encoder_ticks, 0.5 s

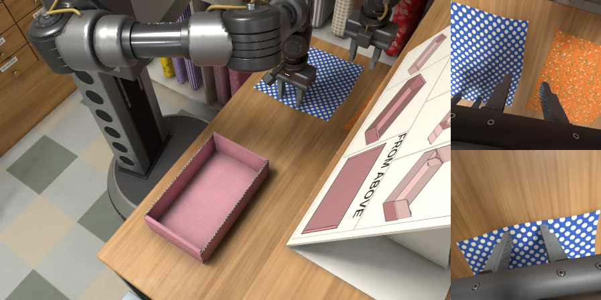R joints 99 -6 -114 93 -65 8 112, 459 25 19, 0 0 -100, -97 22 0, 44. L joints 110 6 -124 73 -65 27 -125, 613 123 112, 0 0 -100, 98 -22 0, 44. Torso joints 627. Base. Camera 647 -710 887, -27 49 -83, 92 38 -8
3174,1975,752,3108,1311,2137,3325,44,3294,2118,641,2884,1310,2358,627,44,627,0,0,2048

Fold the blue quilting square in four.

3166,1974,747,3101,1314,2131,3321,44,3294,2117,640,2882,1310,2359,626,44,627,0,0,2048
